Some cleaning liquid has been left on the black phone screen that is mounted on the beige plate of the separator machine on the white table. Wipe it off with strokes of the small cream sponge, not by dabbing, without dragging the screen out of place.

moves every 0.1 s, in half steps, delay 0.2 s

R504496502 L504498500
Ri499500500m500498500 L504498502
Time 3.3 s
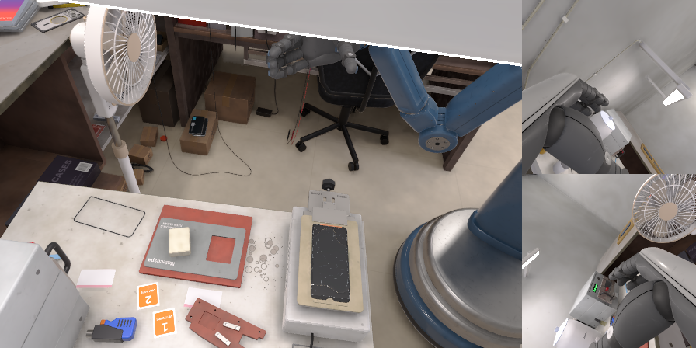C549 R532603424473495404404506527136t521485675i530648677m506649678r482650673l460647646e651689472 L621562258422501563563505577136t521515675i530352677m506351678r482350673l460353646e752649275

Ri497500500m500473498r500485502l500497502
R503498499i494500500m501437479r501441491l502469509
Ri493500499m502424446r502417458l509424494
Rm503447440r503432425l510415454
Rm502480459r502471436l506449436
Rl501487452
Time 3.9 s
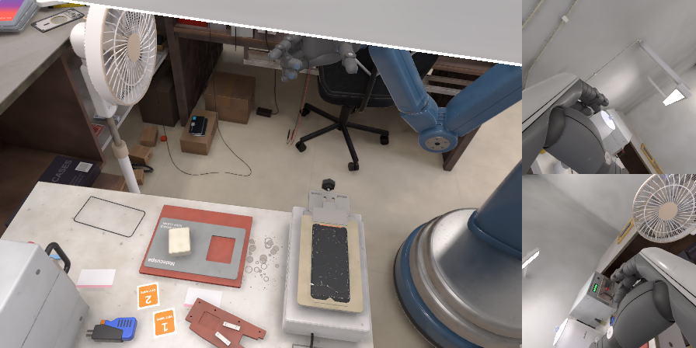C549 R532603424473495404404506527103t521484675i523645677m507571638r484571644l467585648e651689472 L621562258423502563563505577136t521515675i530352677m506351678r482350673l460353646e752649275

Rm500499491r501500493l500502483
Ri500501500r501500498l501502492
R494500493504498500500t500503501i500498500m500500496
R484504482511496501500t500507501i500494500
R467510467520492500500t500510501i500491500
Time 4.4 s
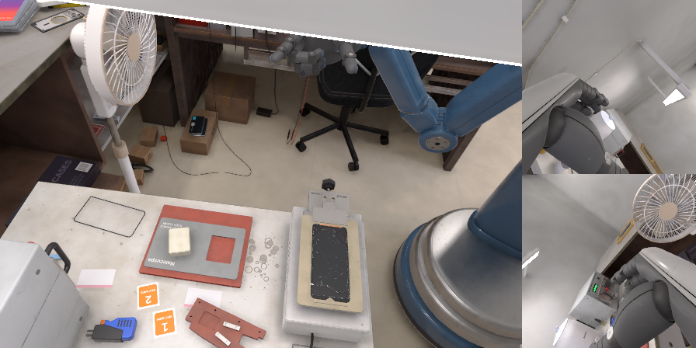C549 R532603424473496404404506527097t521484675i522644678m509562606r486557595l470555586e650689472 L621562258423502563563505577136t521515675i530352677m506351678r482350673l460353646e752649275

R454514452527490499500t500510501i500491500
R445518443531488499500t500510500i500491500
R442520440534488498500t500510500i500490500
R440520439536488499500t500511500i500490500
R439520436538488500500t499510500i499490500
